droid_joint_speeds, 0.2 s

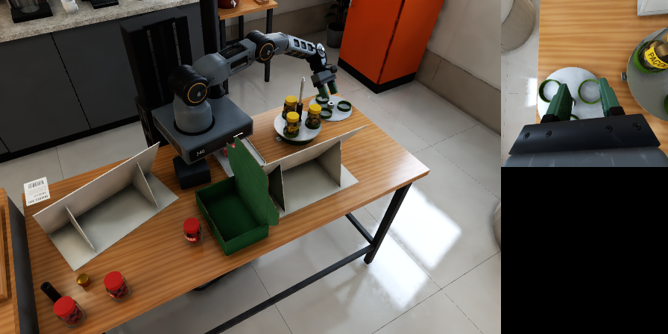R joints -91 75 44 -45 69 -71, 174 625 922, 66 1 -75, 2 -100 1, 46. Torso joints 580. Base. Camera 1053 -457 1864, -55 41 -73, 59 81 0

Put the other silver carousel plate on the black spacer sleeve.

[-0.12, -0.15, 0.78, -1.19, -0.99, 0.18, 0.51, 0.000, 0.000, 0.000, 0.00]
